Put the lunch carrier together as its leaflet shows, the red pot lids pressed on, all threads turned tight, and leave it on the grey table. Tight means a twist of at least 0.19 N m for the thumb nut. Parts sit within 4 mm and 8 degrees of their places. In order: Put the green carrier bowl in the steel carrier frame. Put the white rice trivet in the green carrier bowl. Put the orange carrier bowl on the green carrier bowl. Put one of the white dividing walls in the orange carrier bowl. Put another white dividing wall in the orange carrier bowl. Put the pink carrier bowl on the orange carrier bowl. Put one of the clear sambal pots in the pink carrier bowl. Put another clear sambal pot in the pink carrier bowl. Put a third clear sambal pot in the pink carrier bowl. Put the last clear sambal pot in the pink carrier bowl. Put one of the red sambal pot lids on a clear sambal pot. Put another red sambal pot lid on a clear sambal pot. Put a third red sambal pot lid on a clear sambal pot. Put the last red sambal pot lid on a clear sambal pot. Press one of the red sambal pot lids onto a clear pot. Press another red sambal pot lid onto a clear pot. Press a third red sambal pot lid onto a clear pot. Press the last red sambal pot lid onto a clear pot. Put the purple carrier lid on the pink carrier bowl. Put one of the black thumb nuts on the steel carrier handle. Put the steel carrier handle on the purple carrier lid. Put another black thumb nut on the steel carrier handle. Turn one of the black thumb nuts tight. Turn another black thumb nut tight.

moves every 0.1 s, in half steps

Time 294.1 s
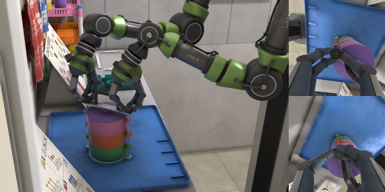C527 R453639524500600501565499576011t500486643i512508643m488521647e538598580 L488640510501600500404501474011t500515644i512480647m488492644e586609498

R504500496500500500500t500505498i500498499m500491498 Lt500495498i500507498m500502499
R504500496500492500500t500499500i500501500m500501500 L503498500501492501500t500501500i500499500m500499500
R506500497500462500500t500498500i500502500m500502500 L503498500500460500500t500502500i500498500m500498500
R506502497500426500500t500497500i500503500m500503500 L503498500500424500500t500503500i500498500m500497500
R506500497500396500500t500496500i500504500m500503500 L503498500500394500500t500504500i500497500m500496500
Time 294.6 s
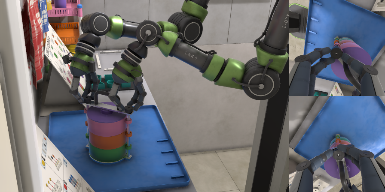C527 R453640524500600501546499589018t500483644i512510644m488524647e537597580 L488640510501600501412501452019t500519644i512477647m488489644e584609499

R504500498499380499500t500492501i500513502 L504498498499380501500t500507501i500496500m500489501
R504498498499374499500t500492501i500516502m500500499 L504498498497374500500t500508501i500499500m500488502
R504496498497378500500t500495501i500515502 L503498497497378500500t500505501m500488502
R504496498497410500500t500498501i500507501 L501496499497410500500t500502500m500494501
Ri500500501 Lm500498500
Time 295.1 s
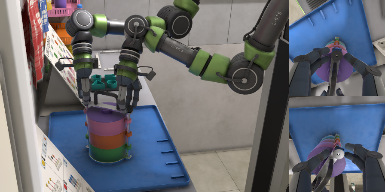C527 R454640523500600501473499596034t500475645i512527646m488525646e527591578 L488640510501600500469501405034t500526645i512475647m488475647e574606502

R503498500499478499500
hold
L503500500500498500500
L501500501
hold
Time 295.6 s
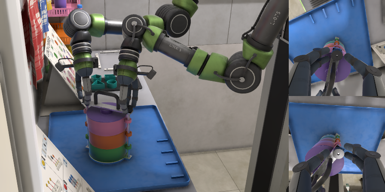C527 R454640523500600500467500594033t500475645i512525647m488525646e526590578 L488640510501600500474500403033t500526645i512475647m488476646e573606503

hold
hold
hold
R506496503500502500500t500508500i500491500m500492500 L506498497499502501500t500493500i500510499m500508500
R509496505t500511500i500488500m500488500 L507498496499504501500t500489500i500513499m500511500
R510496507499502501500t500511500i500488500m500488500 L507498496499506501500t500489500m500511500
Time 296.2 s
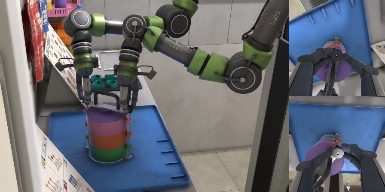C527 R454639524500600500468500595019t500482646i512517647m488519647e526590578 L489640510500600500473500404019t500519645i512483647m488483647e573606503

R507498504t500501499i500499499m500499499 Lt500497500i500499500m500505500
Rt500511494i500494496m500491495 L504498498500506500500i500502499m500501500
Rt500522488i500485492m500483491 L503500500500508500500t500488495i500512496m500509496
Rt500523488i500483492m500481491 L503500500500526500500t500479490i500519492m500516493
Rt500517492i500487495m500483494 L503498500500548500500t500479490i500519492m500516493
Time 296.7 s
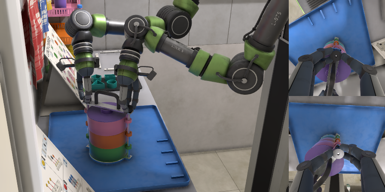C527 R454640524500600500468500595015t500485643i512515645m488519646e527591579 L489640509500600500465500406015t500517645i512484647m488485646e575607502

Rt500516493m500482494 L503498500500564500500
L503498500501572501500t500478490i500520492m500517493
Rt500518492i500487495m500481493 L503498500501576501500t500475487i500523490m500519491
Rt500520490i500485494m500478491 L503498500501574501500t500472485i500525489m500521490
Rt500523489i500483493m500476490 L501496501499556501500
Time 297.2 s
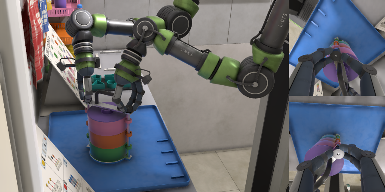C527 R455640524500600500468500595014t500485643i512513645m488519646e527591579 L489640509500600500427501432015t500517644i512484646m488486646e581608500

Rt500524488i500483493m500475490 L501498501499534501500
Rm500474489
hold
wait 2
L503496500500502500500t500486494i500514495m500511496
L503496500500496500500t500501500i500501500m500501500
